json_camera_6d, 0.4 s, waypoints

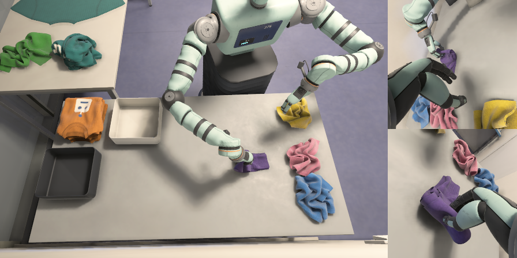R 198 137 1008, -13 41 90, 99 13 8, 5, tips 14 32 103, 17 50 105, 3 50 105. L 394 -97 987, 9 37 92, 74 -65 19, 39, tips 12 -14 104, 18 -65 105, 3 -65 105. Base. Camera 1797, -3 -42 -91
{"right": {"position": [0.198, 0.137, 1.008], "rotation": [0.085, -0.901, 0.426, 0.987, 0.133, 0.085], "gripper": 0.005, "thumb": [0.014, 0.032, 0.103], "index": [0.017, 0.050, 0.105], "middle": [0.003, 0.050, 0.105]}, "left": {"position": [0.394, -0.097, 0.987], "rotation": [-0.671, -0.663, 0.332, 0.736, -0.651, 0.186], "gripper": 0.039, "thumb": [0.012, -0.014, 0.104], "index": [0.018, -0.065, 0.105], "middle": [0.003, -0.065, 0.105]}, "base": [0.000, 0.000, 0.000]}

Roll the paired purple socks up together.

{"right": {"position": [0.218, 0.128, 0.989], "rotation": [0.029, -0.904, 0.427, 0.938, 0.172, 0.300], "gripper": 0.000, "thumb": [0.015, 0.044, 0.099], "index": [0.017, 0.041, 0.102], "middle": [0.003, 0.045, 0.103]}, "left": {"position": [0.394, -0.097, 0.987], "rotation": [-0.671, -0.663, 0.333, 0.736, -0.651, 0.186], "gripper": 0.039, "thumb": [0.012, -0.014, 0.104], "index": [0.018, -0.065, 0.105], "middle": [0.003, -0.064, 0.105]}, "base": [0.000, 0.000, 0.001]}
